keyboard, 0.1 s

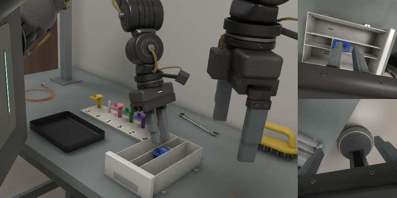R 133 200 422, 0 100 0, 7 0 -100, 110. L 57 368 711, 26 94 -22, -65 0 -76, 23. Camera 1222, 3 36 93, 100 -8 0

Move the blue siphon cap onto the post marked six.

L> f5 w1
